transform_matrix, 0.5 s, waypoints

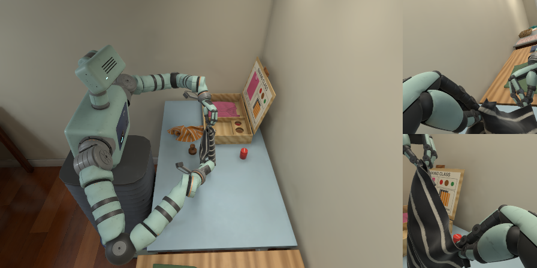R 463 -125 242, -4 74 -67, 90 32 29, 0, tips 11 36 105, 20 38 104, 2 39 106. L 480 16 344, -7 -54 -84, -70 62 -34, 0, tips 13 -38 103, 17 -47 105, 4 -41 104. Base. Camera 411 -762 1042, 3 72 -70, 100 -3 2
right matrix: -0.428 0.903 -0.040 0.463 0.596 0.315 0.738 -0.125 0.679 0.292 -0.673 0.242; gripper: 0.000; thumb: 0.011 0.036 0.105; index: 0.020 0.038 0.104; middle: 0.002 0.039 0.106
left matrix: -0.709 -0.701 -0.069 0.480 -0.564 0.624 -0.541 0.016 0.423 -0.345 -0.838 0.344; gripper: 0.000; thumb: 0.013 -0.038 0.103; index: 0.017 -0.047 0.105; middle: 0.004 -0.041 0.104
base: 0.000 0.000 0.000

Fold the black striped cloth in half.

right matrix: -0.445 0.888 0.118 0.467 0.750 0.297 0.592 -0.157 0.490 0.352 -0.797 0.267; thumb: 0.014 0.055 0.098; index: 0.016 0.030 0.100; middle: 0.004 0.032 0.102
left matrix: -0.609 -0.787 0.096 0.476 -0.717 0.495 -0.491 0.010 0.339 -0.368 -0.866 0.320; thumb: 0.014 -0.051 0.098; index: 0.017 -0.035 0.101; middle: 0.003 -0.039 0.103
